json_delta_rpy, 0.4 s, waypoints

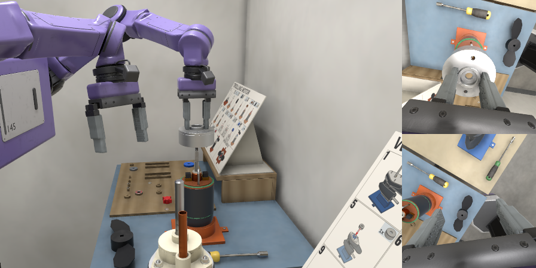R 414 -147 335, 13 -11 -98, -63 -77 0, 94. L 558 64 322, 0 0 -100, -98 -18 0, 40. Base. Camera 598 -827 535, -3 97 -26, 100 3 0

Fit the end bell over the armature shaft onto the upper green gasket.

{"right": {"position": {"x": -0.5, "y": 1.0, "z": 0.4}}, "left": {"position": {"x": 0.0, "y": -2.7, "z": -48.5}, "rotation": {"roll": -0.3, "pitch": -0.2, "yaw": -0.1}, "grip": 0.00}}
